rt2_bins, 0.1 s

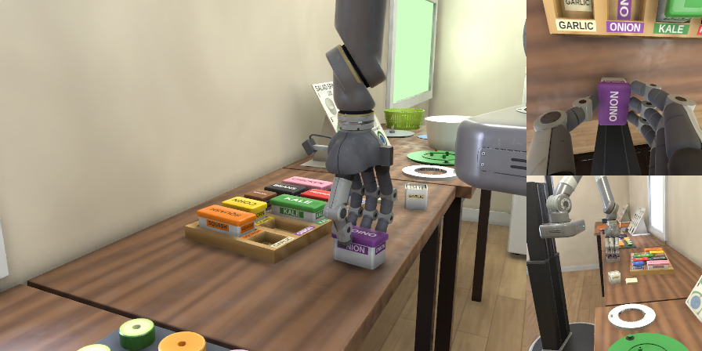R 361 64 922, 0 -5 -100, 7 -100 5, 49, tips 0 -37 175, 30 35 178, 0 35 178, -30 35 178. Base. Camera -97 770 1220, 67 -70 -24, -72 -69 -2

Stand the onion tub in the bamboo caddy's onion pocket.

0 132 128 140 128 128 128 198 128 128 128 128 128 128 128 128 128 128 128 128 128 128 128
